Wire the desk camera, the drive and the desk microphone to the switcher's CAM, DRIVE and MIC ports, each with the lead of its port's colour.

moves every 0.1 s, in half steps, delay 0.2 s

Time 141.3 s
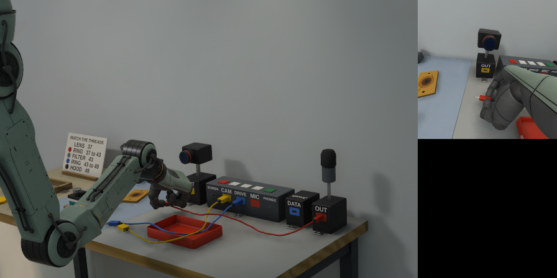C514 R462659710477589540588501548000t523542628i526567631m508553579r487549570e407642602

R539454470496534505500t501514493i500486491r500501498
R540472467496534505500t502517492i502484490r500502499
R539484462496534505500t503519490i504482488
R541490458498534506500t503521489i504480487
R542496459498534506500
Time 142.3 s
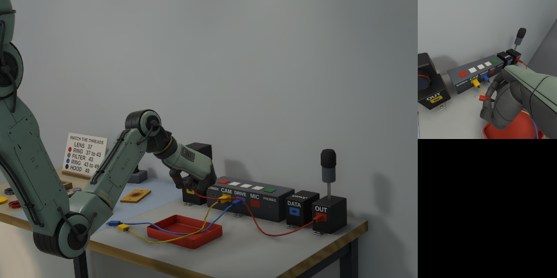C514 R484647690495589546598513485000t522542628i525567631m508554576r486552567e413639606

R542500459500534506500t503517491i503483488
R542502461501534504500t502513493i502486491r500500499
R541504463501536504500t502509496i502489494
R540506467501534504500i502490494
R542514473501534504500t502510495i502489493
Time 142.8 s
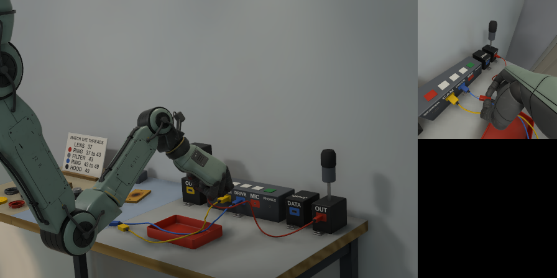C514 R496647679506588547587519454000t522542628i524567631m508555575r486552567e417638607

R543524482501534504500t502509496i502490494
R541540505503530505500t502511495i502489493m500500501r500500501
R538552525503524503500t503513494i503487492
R537546537501516503500t502515493i503485491
R535532543500508500500t503517491i503484489
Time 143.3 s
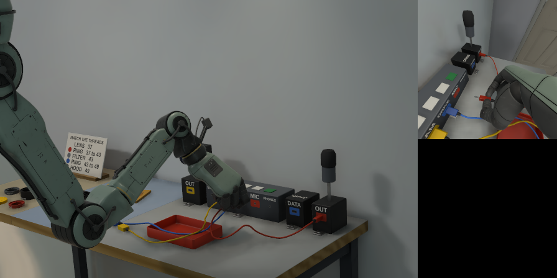C514 R508656677515587546569524432000t522542628i525566631m508555576r486552567e422635611

R530518539500504500500t502518490i501482487
R521510528t503520489i502480486
R510504514
Rt504519490i504481487
R500498500t503514493i502485490m500500499r500500499
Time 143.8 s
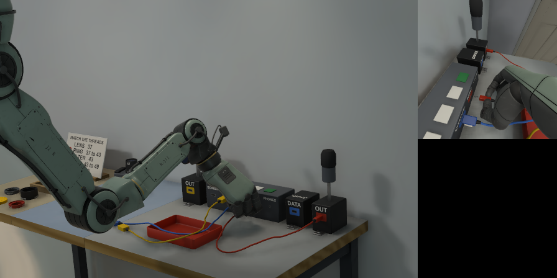C514 R515661686517588545565524428000t522542628i525567631m508555576r486552567e428630618

Rt503510495i502489493m500500498r500501498
Rt503509496i502490494m500500499r500500499
R501500503
R503500505498500499500i500490494
R503500505
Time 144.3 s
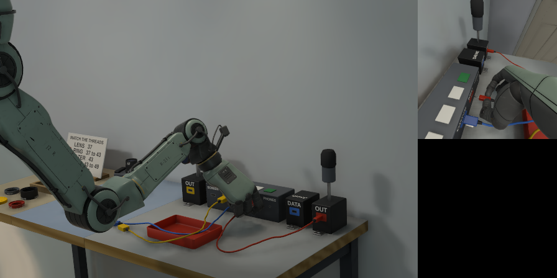C514 R516661686517588545566524429000t523542629i526566631m508555575r486552566e428630618

R505500506
R505498506
R505498506
R505500506
R505500506
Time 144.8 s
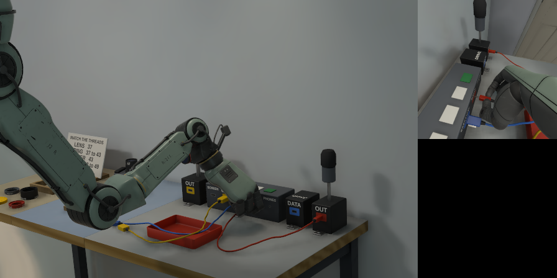C514 R517661687517588545566524428000t523541629i525566631m508555575r486552566e429629620

R505500506t502511495m500499501r500500501
R505500506t503513493i503488492
Rt503515493i503486491
Rt503516492i502483489
Rt503518491i500482488
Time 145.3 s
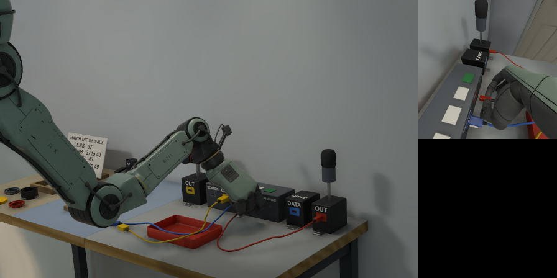C514 R517661688517588544566524428000t523542628i528566631m508554576r486552567e429628620

Rt504520489i503480486
hold
hold
hold
hold
hold
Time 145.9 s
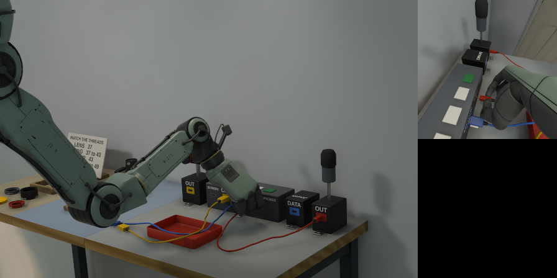C514 R517661688517588545566524428000t522542628i525567631m508554576r486552567e429628620

R503502505
R504502508
hold
R506500508
R507500511
R507502511
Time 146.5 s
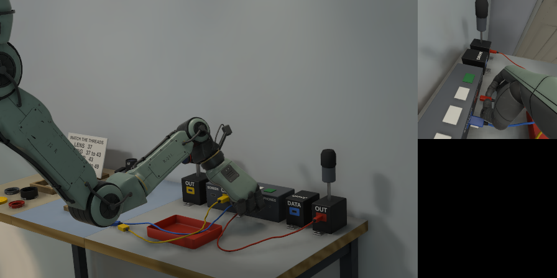C514 R517661688517588544566524428000t522542628i525567631m508554576r486552567e430628621

R506502508
R506500508
R507500511
R509500511
R509500511
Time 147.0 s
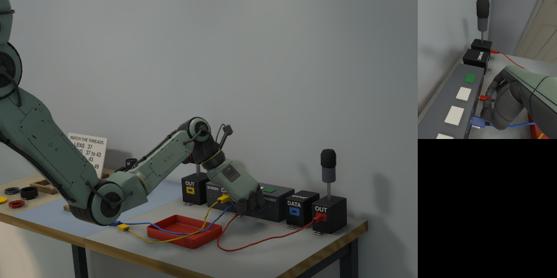C514 R518661689517588545566524428000t522542628i525567631m508554576r486552567e430627621

R508500513
Rt506520489
R508502513
R507502511
R507500511
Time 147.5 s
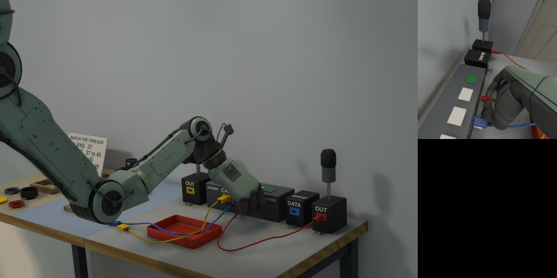C514 R519661690517588545566524428000t521542628i525567631m508554576r486552567e431626622

hold
hold
R507500511
R508500513
R510500514
R512500516t504520489i504480486
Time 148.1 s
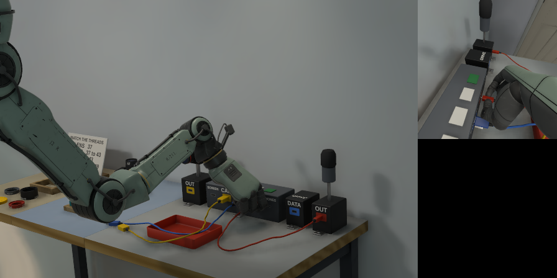C514 R519661691517588544566524428000t521542628i525567631m508554576r486552567e431626623

hold
R508502513
R508500513
hold
R510500514
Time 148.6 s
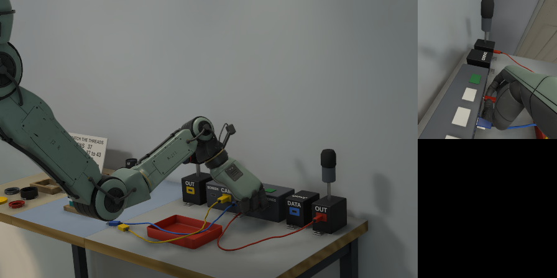C514 R520661692517588544566524428000t519543627i525567631m508554576r486552567e432625623

hold
hold
R505500506t505514493i503484490
R503502499t502505498i501494497
Rt499500500i499500500
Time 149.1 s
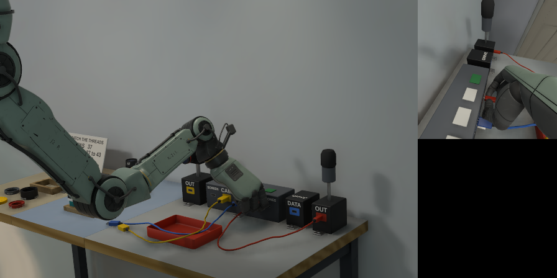C514 R520661692517588545566524428000t519543627i525567631m508554576r486552567e432625623

R502502501t499499500i499501500
R500502500i500502500
R497504497t501499500
R489504488t501499500i500502500
R481504479t500499499
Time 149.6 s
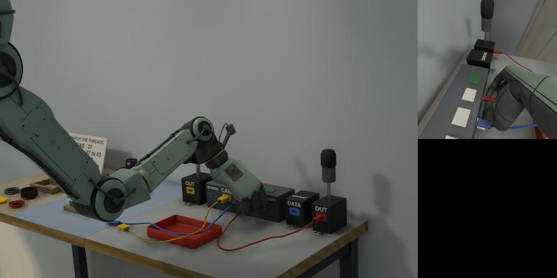C514 R520661692517588545566524428000t518541627i525568631m508554576r486552567e432626623

R478504476
R481502479t499499499
R491502489t501500501i500501500m500499503r500499502
Rt502500502i499502500m500499507r500497507
R500500500t503501502m500501508r500497508
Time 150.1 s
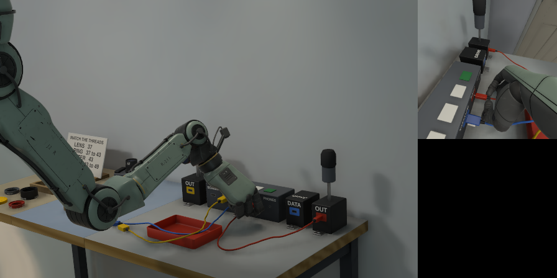C514 R515662686517588545566524428003t518540626i525570631m508554576r486552567e427630618

Rt503502501i500495499m499500511r500498510
Rt502505501
Ri501494499
Rt501504500i501495500
Rt500501499i500498499
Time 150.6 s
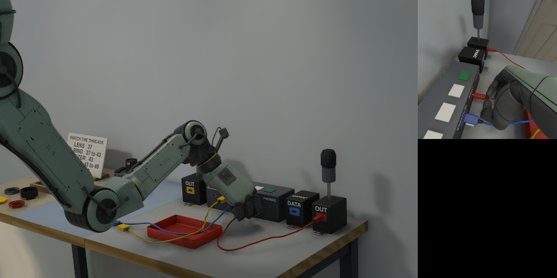C514 R515662686517588545566524428000t522543629i525567631m508552589r487548579e427630618

Rt501505497i501494497m500500498r500500498
Rt502510494i502490494m501500496r500500496
Rt502511494i502489494
Rm500500496r500500496
Rm500500496r500500497
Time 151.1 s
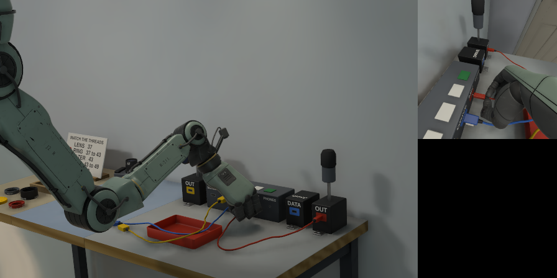C514 R515662686517588545566524428000t522544629i525564630m508553586r487549577e427630618

Ri502492496m500500496r500500497
R502500501m500500496r500501497
hold
Rm500500496r500501497
R501500503
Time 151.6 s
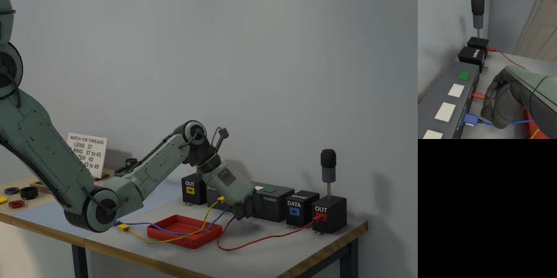C514 R515662686517588545566524428000t522544629i526564630m508553581r487549572e427630618

Rm500501497r500501497
hold
Rt502516491i501487492r500501499
R502498507t503520488i502483489
R504498508t503521488i502482489
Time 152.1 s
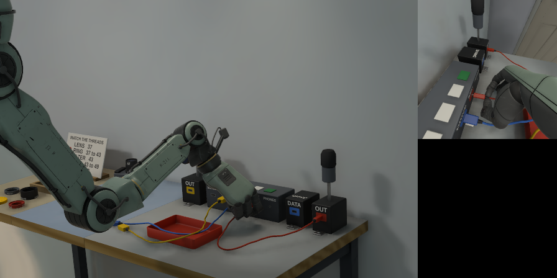C514 R515663686517588545566524428000t522544628i527564630m508554576r487551568e427630618

R505498510r500501499
R507500511
R508500513500500500500
R510498516
R509498518
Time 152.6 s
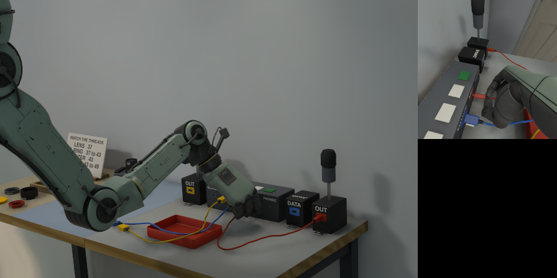C514 R516663686517588544565524428000t520546628i526564629m508554576r486552567e428629619

R510498520
R512498523
hold
hold
R510496526
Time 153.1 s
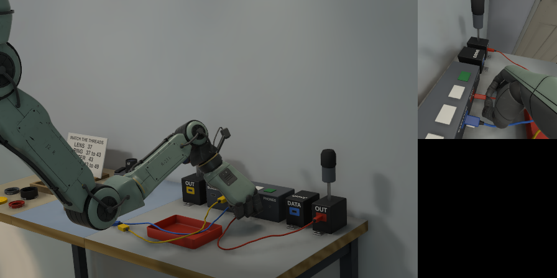C514 R516663686517588544565524427000t520546628i526564629m508554576r486552567e428629619

R511494531
R511494531
R512496529
hold
hold
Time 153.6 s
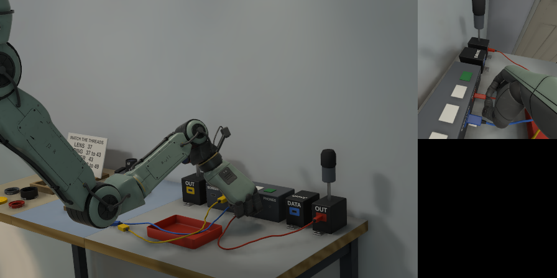C514 R516662688518588544564524427000t520546628i525564629m508554576r486552567e429628620

R514496530
R513494531
R515494532
R515494532
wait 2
R508498515500498500500
R502500501500500500500
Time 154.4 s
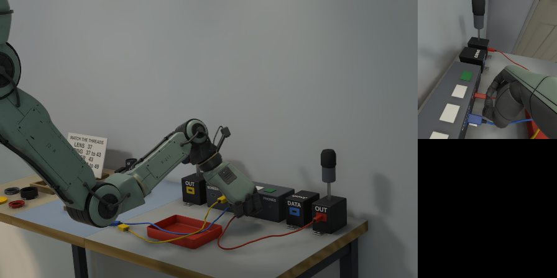C514 R516662688518588544564524427000t520547628i525565629m508554576r486552567e429628621

R501502498
hold
hold
hold
Rt504513492i502488493m500500502r500499503
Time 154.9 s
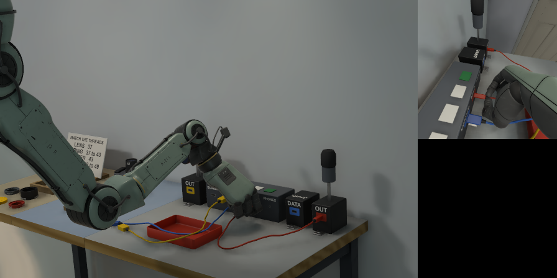C514 R516662687518588544564524427000t520546628i526564629m508554576r486552567e428629620

R501500503t503501497i500501498m500499508r500497507
Rt502493501i498510501m500499511r500498508
Rt502492501i498511502r500499507
Rt501492501i498511502m500501504r500499506
Ri500504501m500500503
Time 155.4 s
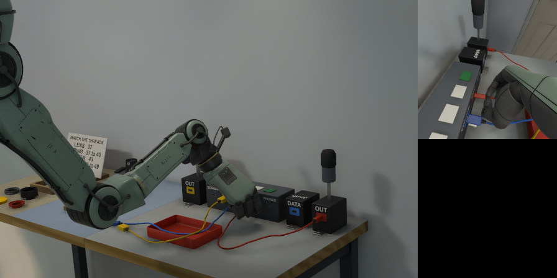C514 R516662688518588544564524427000t522543628i525569629m508552585r487549574e428629620

Rt500499500i500501500
Rt500501500i500498500r500500501
hold
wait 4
R497484491
R491468482500498500500t500498500i500503500
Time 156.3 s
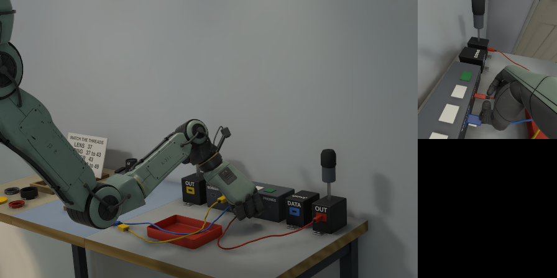C514 R516662688518588544564524427007t522538629i524575631m508552589r487548580e428629620

R475458479501490498500t500494500i499506500
R459458478499480497500t500493500i499507500
R448476486497472497500
R441492494495466494500
R439502500495464494500
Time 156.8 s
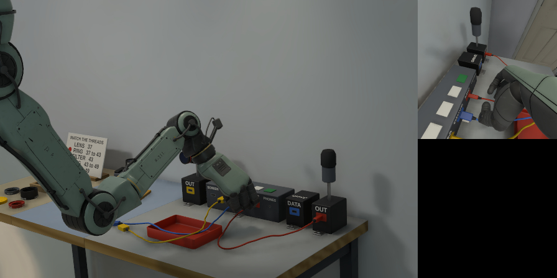C514 R509653683514588545572522434015t522532629i523581631m508552589r487548580e423633614

R439502500497464495500
R440500498499464496500
R440500498499464496500
R439502500499464496500
R439502500499464496500
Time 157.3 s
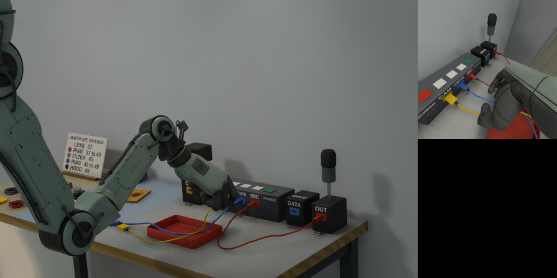C514 R492653682504589546591516462017t522531629i523582631m508552589r487548580e412640604

R439502500500464494500
R440500498500464494500
R440500498501464496500
R439500500501464496500
R439502500502464494500
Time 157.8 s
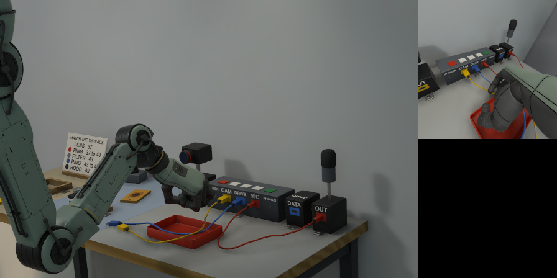C514 R474653682493589544599510495017t522531629i523582631m508552589r487548580e403644593

R439502500502464494500
R440502498503464497500
R440500498503464497500
R439502500504464495500
R439506500503464497500
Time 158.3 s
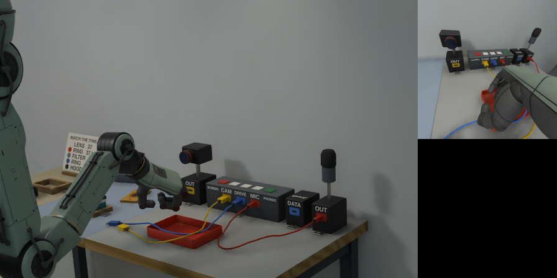C514 R456654681483589541595505530017t522531629i523582631m508552589r487548580e395646583

R440522498503470497500
R444540497503476499500
R461542498502486501500
R480536498
R492520499
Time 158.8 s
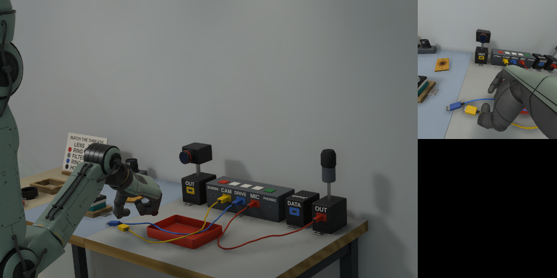C514 R440660681475589537583500555017t522531629i523582631m508552589r487548580e388646573

hold
hold
hold
R493508510500502500500
R483516520500504500500
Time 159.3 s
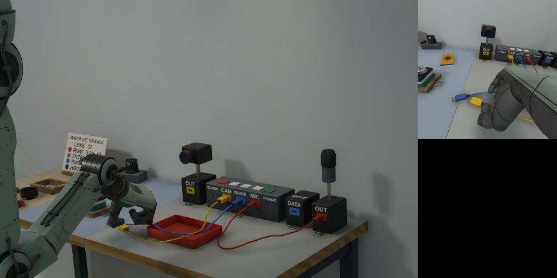C514 R438663680474589537583500556017t522531629i523582631m508552589r487548580e387646571

R481522519
R487524515500502500500
R493524508
R497520501
R500512500
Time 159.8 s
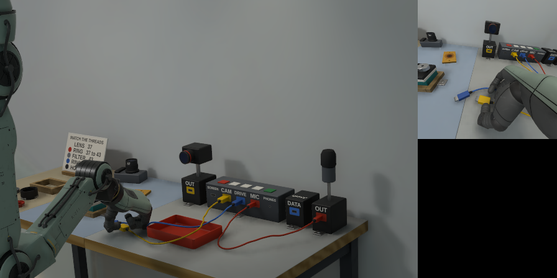C514 R435668685476589538584501554017t522531629i523582631m508552589r487548580e388646571

hold
Rr500500501
hold
Rt500502500i500498500
Rt500505500i501495500
R500506500r500500499
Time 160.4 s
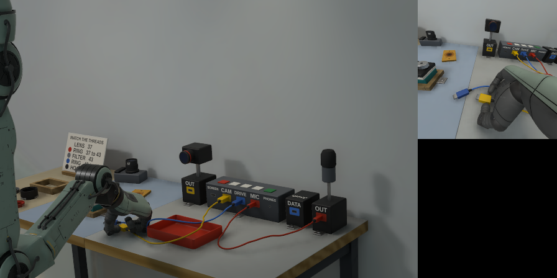C514 R435670685476589538584500554017t522531629i523582630m508552589r487548580e388646570

Ri501495500
Ri500495500
hold
Rt499502500i500496500
Rt499503500i500496500
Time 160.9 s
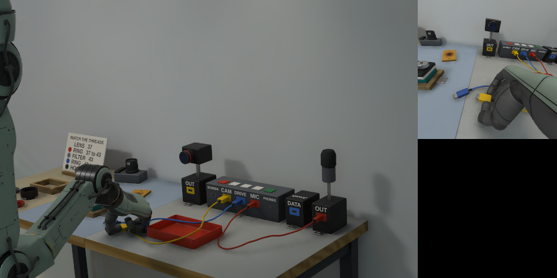C514 R435670685475589538584500554009t523535628i524574630m508552589r487548580e388646570

Rt499504500i500496500
Rt499503499i500497499m500500499
Rt500507498i501493497m500500496r500500497
Rt500511496i502490495r500500496
Rm500500496
Rm500500496r500500497
R500502500t500512495i502488494m500500496r500500497
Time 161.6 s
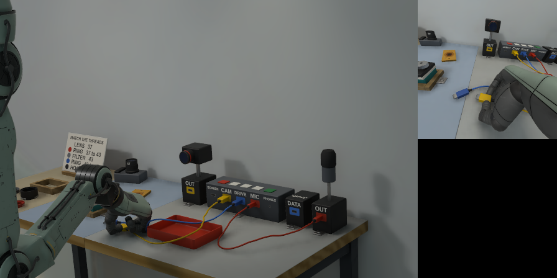C514 R435670685476589538584500554006t523537628i524572630m508552586r487548576e388646570

R500486500t501519491i503482490m500500496r500500497
R500466500500502500500t502520490i504480489m500500496r500501497
R499442502500510500500t501517493i501483491m500500496r500501497
R499426502500520500500t501513495i497488494m500500497r500501497
R499418504500530500500t501512495m500500497r500501497
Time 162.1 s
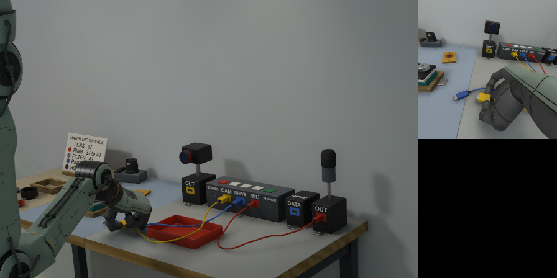C514 R435665685476589538585500552005t523538628i528571631m508553580r487549572e389646572

R498418506500534500500t502514493i503486492m500501498r500501497
R502422507500536500500t502516492i502484490r500501498
R505428510500536500500t502518491i502482489m500501499r500502499
R509436518498536499500t503520490i504480488
R516446524498536499500t503521489i505479487
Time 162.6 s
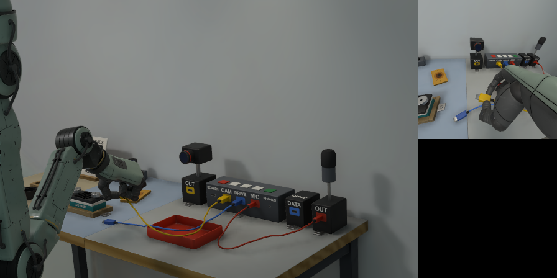C514 R435643686489589544597500524006t522538629i524571631m508553576r486551568e394646586

R525458533500536500500i504479487
R533472542498534499500
R541490549499534497500
R544504552501536498500
R545518550500536500500
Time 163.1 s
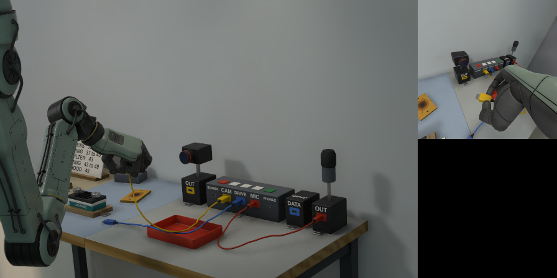C514 R443632695505589545600499490006t522538629i524571631m508554575r486552568e397641609

R542530545498536499500
R538542539499536497500
R535550536501536498500
R533558534501536498500
R532562531500534500500
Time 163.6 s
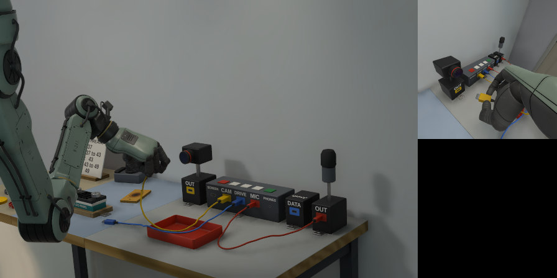C514 R455640707521589540590498457006t522538629i524571631m508554575r486552568e400634623

R532562531500532500500
R531556533500530500500
R533544536500522500500
R536534539500514500500
R533522536500508500500
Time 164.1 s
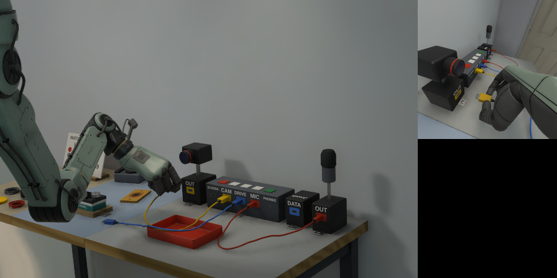C514 R465656717533589531572498431006t522538629i524571631m508554575r486552568e404626637

R526510529
R514504517
hold
R500498500t502518491i504482489r500500499
Rt501514494i503486492m500501499r500500498
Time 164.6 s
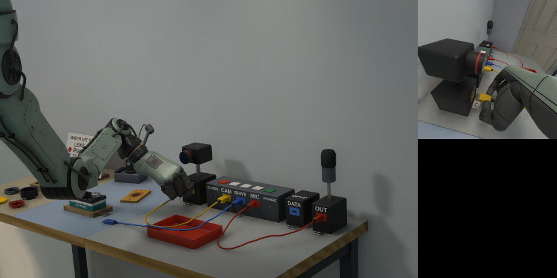C514 R472661724534589529568497427006t522538629i524571631m508554575r486552568e407619644

Rt500510496i502489494
R501500503499498502500t501510496
R503498505497496501500r500500501
R505498506497496501500
R505500506
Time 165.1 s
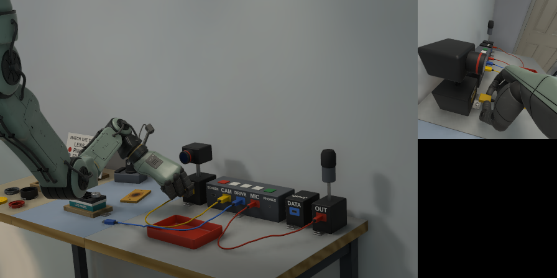C514 R472661725533590529569498428006t522538629i524571631m508555575r487552566e408619644

R505500504
R505500504
R505500506m500499501
R505498506
R505498506t502513494i503486492
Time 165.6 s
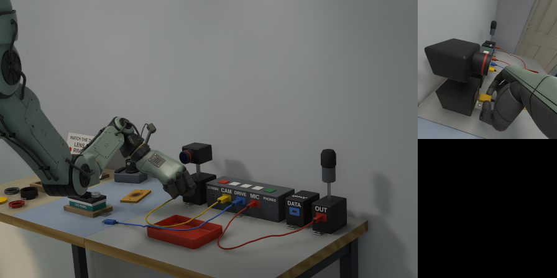C514 R473661726532590529570497429006t522538629i524571631m508555575r486552567e409617646

R506500508t502515493i503484491
Rt503517492i504482490
Rt503519491i504481488
Rt505521490i505479487
hold
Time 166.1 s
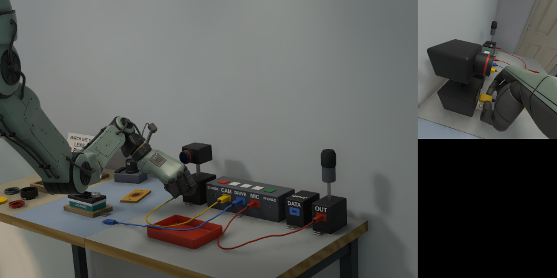C514 R473660726533590529570497429005t520538628i524572632m508554575r486552567e409617646

hold
hold
hold
R505502506
R504502508
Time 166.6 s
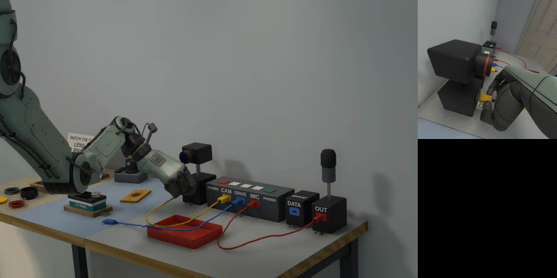C514 R473660726533590529570497429005t520538628i524572632m508554575r486552567e409617646

R505500510
R507500511
R507500511
R506500513
R508502513
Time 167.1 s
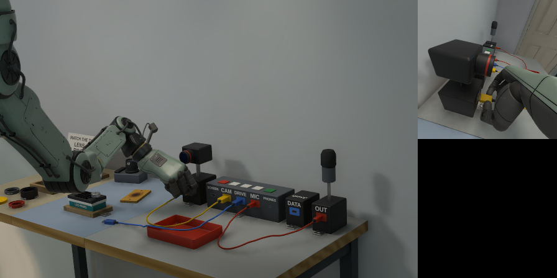C514 R474661727533590529570497429005t520538628i524572632m508554575r486552567e409616647

R508502513
R508500515
R510502516
hold
hold
